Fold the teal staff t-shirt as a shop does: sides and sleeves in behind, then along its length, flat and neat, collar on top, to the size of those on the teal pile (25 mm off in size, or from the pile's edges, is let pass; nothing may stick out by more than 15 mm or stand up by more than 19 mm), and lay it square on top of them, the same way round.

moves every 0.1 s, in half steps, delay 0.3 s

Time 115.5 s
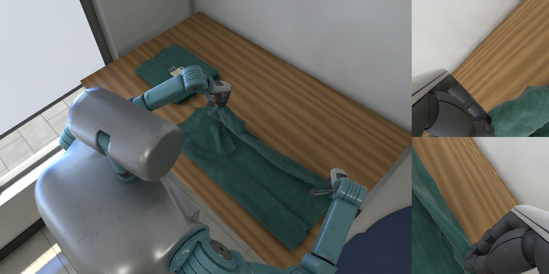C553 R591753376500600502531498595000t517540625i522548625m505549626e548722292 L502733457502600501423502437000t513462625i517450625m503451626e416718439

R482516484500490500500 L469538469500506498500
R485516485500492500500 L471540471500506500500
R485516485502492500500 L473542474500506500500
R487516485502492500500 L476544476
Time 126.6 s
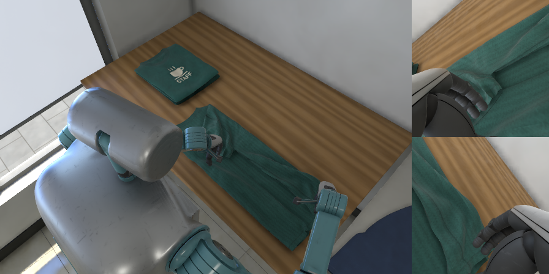C553 R581756366498600495544505590041t515519624i522574626m504575626e543725284 L495755416495599489454488412040t515481624i521426625m504426625e422736415

L517490534510512495500
L519488534510512495500
L517490532508512495500
L510494521
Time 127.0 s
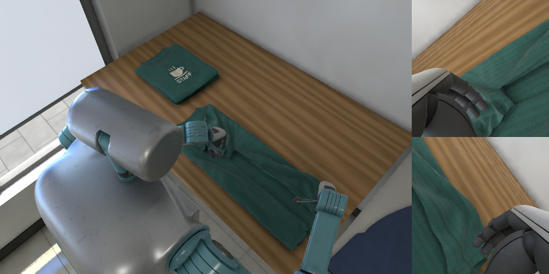C553 R581756366498600495544505590041t515519624i522574626m504575626e543725284 L499752424498600496445495416040t515481624i521426625m504426625e421734420

hold
hold
L500500500
hold
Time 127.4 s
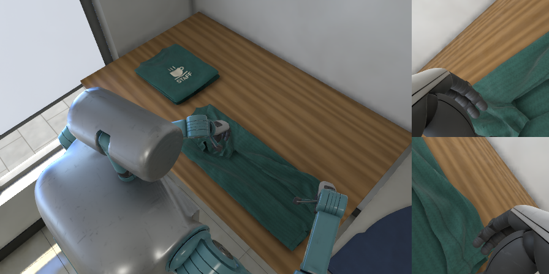C553 R581756366498600495544505590041t515519624i522574626m504575626e543725284 L501751429500600499441499419040t515481624i521426625m504426625e421732422

L493504507500504500500
L477508514496508502500
L466512523495510507500
L462514526493512507500
L462514526493512507500
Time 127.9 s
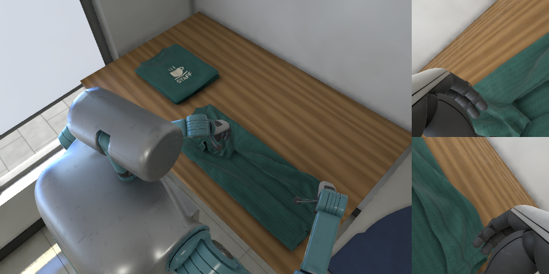C553 R581756366498600495544505590041t515519624i522574626m504575626e543725284 L500752430499600499440499420040t515481624i521426625m504426625e418732423

L462514524493512507500
L462514524493512507500
L462514524493512507500
L470514519494510505500
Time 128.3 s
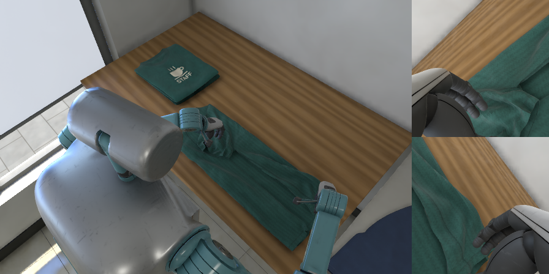C553 R581756366498600495544505590041t515519624i522574626m504575626e543725284 L491755435494600494433491427040t515481624i521426625m504426625e409730427

L483518508
L492522501
L496522498
L498522498
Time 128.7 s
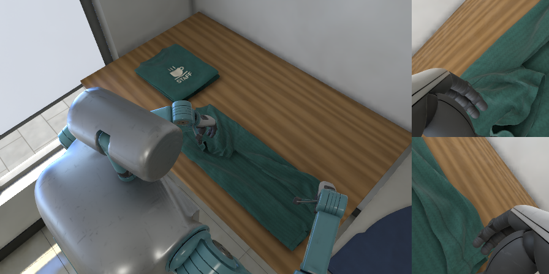C553 R581756366498600495544505590041t515519624i522574626m504575626e543725284 L485758439490599491428486432040t515481624i521426625m504426625e402728429

L498522496e494500499
L495518492
L487508489
L482502484
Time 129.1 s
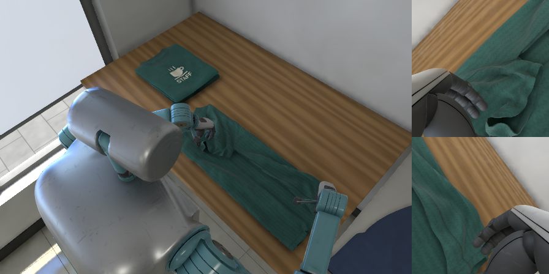C553 R581756366498600495544505590041t515519624i522574626m504575626e543725284 L485762438490599491428486432040t515481624i521426625m504426625e401729427

L482500484
L482500482
L482502482
L482500482
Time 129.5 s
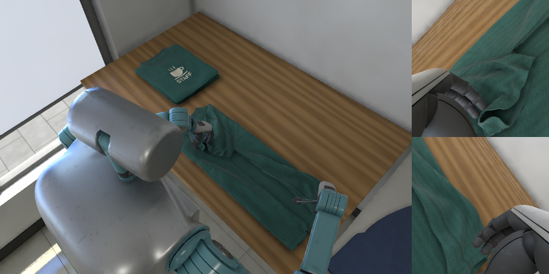C553 R581756366498600495544505590041t515519624i522574626m504575626e543725284 L482764436490599491428487432040t515481624i521426625m504426625e397729427

L480500484
L480500484
L480502482
L478502482
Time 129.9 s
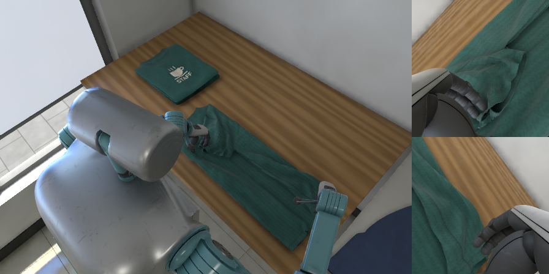C553 R581756366498600495544505590041t515519624i522574626m504575626e543725284 L478764432490599491428487432040t515481624i521426625m504426625e394729425

L478500482
L478500482
L478500480
L476500480
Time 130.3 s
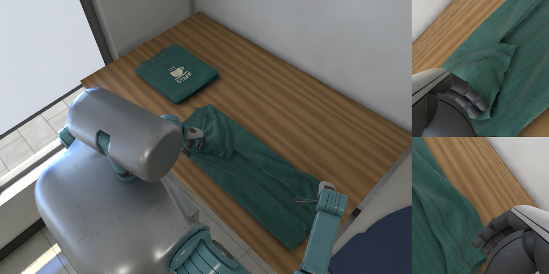C553 R581756366498600495544505590041t515519624i522574626m504575626e543725284 L474764428490599491428486432040t515481624i521426625m504426625e389729424

L476502482
L483492488
L493476495
L500464502
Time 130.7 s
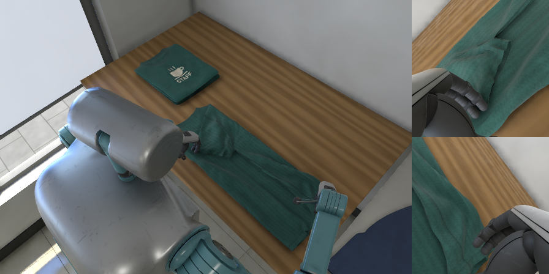C553 R581756366498600495544505590041t515519624i522574626m504575626e543725284 L469764424490599491428487432040t515481624i521426625m504426625e385728422

L504460504
L514464499500500500500
L531472493502500498500
L545482490504500496500
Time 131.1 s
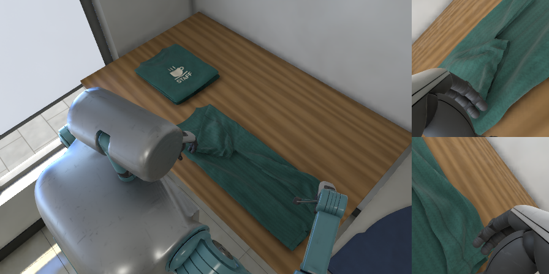C553 R581756366498600495544505590041t515519624i522574626m504575626e543725284 L468759424490599491428486432040t515481624i521426625m504426625e386728424

L549484489506500495500
L549484489505500493500
L549484489505500493500
L549486489505500493500
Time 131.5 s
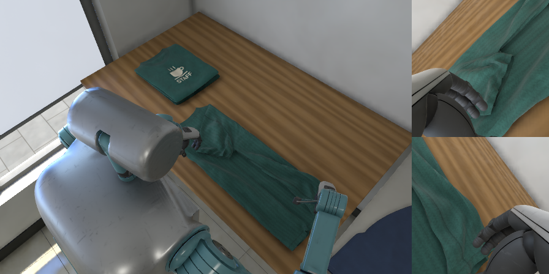C553 R581756366498600495544505590041t515519624i522574626m504575626e543725284 L476753422493599493428490431040t515481624i521426625m504426625e396731424

L551484489505500493500
L551484489505500493500
L549484489506500495500e552500499
L537488490504500496500
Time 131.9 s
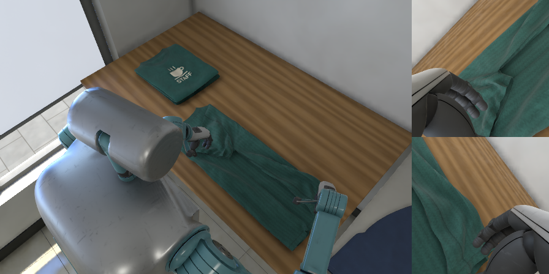C553 R581756366498600495544505590041t515519624i522574626m504575626e543725284 L485750420497600496428495431040t515481624i521426625m504426625e407733423

L520494496
hold
L500500500
hold
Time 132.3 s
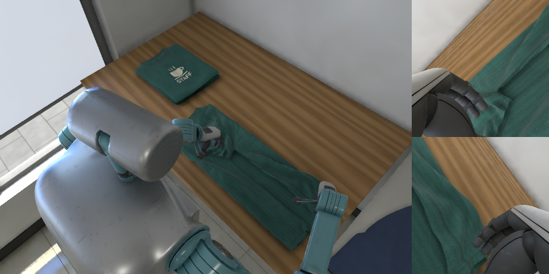C553 R581756366498600495544505590041t515519624i522574626m504575626e543725284 L494747418500600500428499431040t515481624i521426625m504426625e415733422

B500499500
B502493498
B506481495
B511467492
B515455489
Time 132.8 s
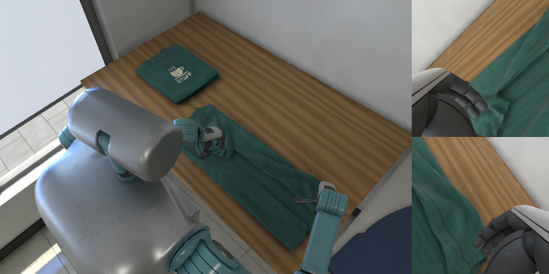C553 R582756366498600495544505589041t515519624i522574626m504575626e544725283 L495747418500600499428500431040t515481624i521426625m504426625e416733422

B517447487
B518443485
R500500498 B518443485
B517447486
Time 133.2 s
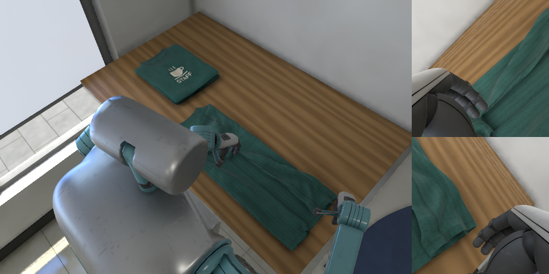C553 R600756352498600495547505588041t515519624i522574626m504575626e559725271 L515747407500600499426500433040t515481624i521426625m504426625e435733414

B515453488
B512463491
B508475494
B504489497
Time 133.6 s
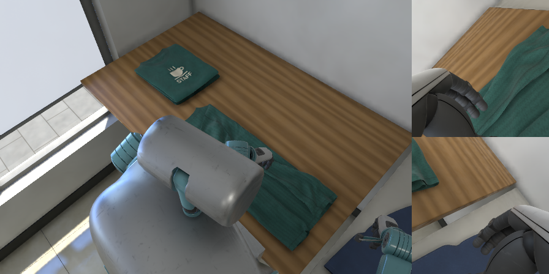C553 R624756331497600495551505586041t515519624i522574626m504575626e579725254 L542747390500600500423500437040t515481624i521426625m504426625e461733402

hold
hold
hold
hold
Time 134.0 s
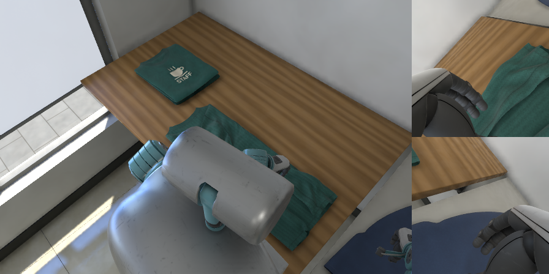C553 R628756328497600495552505585041t515519624i522574626m504575626e584725249 L547747387500600500422500437040t515481624i521426625m504426625e468733398

hold
hold
R488500503500494500500 L506502499500506500500
R476500506500488500500 L514502497500514500500
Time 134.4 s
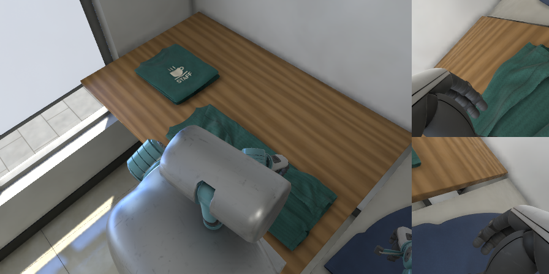C553 R628756328497600495552505585041t515519624i522574626m504575626e584725249 L546747388500600499422500437040t515481624i521426625m504426625e468733398

R465500507500482500500 L518504496500520500500
R461500508502480500500 L520504496500522500500
R459500510502478500500 L522506496500524500500
R455502512500478502500 L526506495500526500500
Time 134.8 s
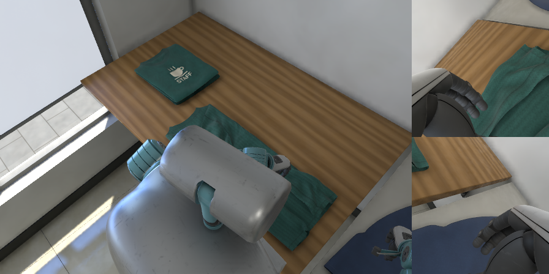C553 R624756329498600495545505589041t515519624i522574626m504575626e583726248 L549748387500600499417500444040t515481624i521426625m504426625e468732399

R451502513500476502500 L528506495500528500500
R447502513502474502500 L528506495500530498500
R445500513502472500500 L530506495500532498500
R441500514502470500500 L532508495500534500500
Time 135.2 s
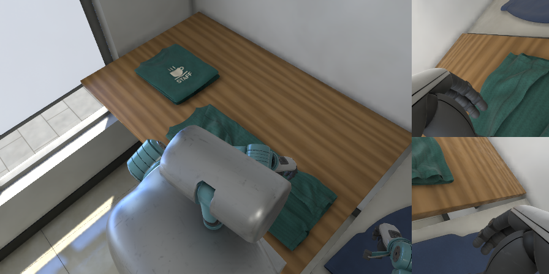C553 R613756332498600496528505596041t515519624i522574626m504575626e582726247 L555749386499600500407499463040t515481624i521426625m504426625e470731401

R439500514500468500500 L534508495500536500500
R437500514500468502500 L533508493500536498500
R435500516502468502500 L535508493498536498500
R435500516502468502500 L535508493498536500500
